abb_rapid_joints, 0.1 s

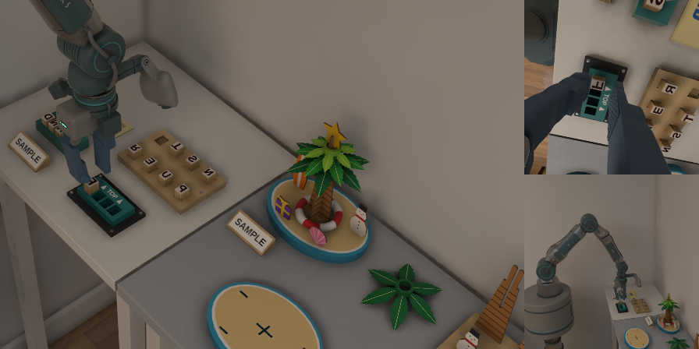R joints 1 42 112 0 26 92, 533 -8 883, 0 0 -100, 100 -4 0, 29. Torso joints 247. Camera -76 -844 1928, 54 44 -71, 69 -72 9
MoveAbsJ [0.8,41.5,112.2,-0.5,26.0,91.7], vmax, fine, tool0;
g_MoveTo 28.6;
Set_torso [246.8];

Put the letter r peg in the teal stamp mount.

MoveAbsJ [-0.1,44.0,105.5,-0.4,30.3,92.6], vmax, fine, tool0;
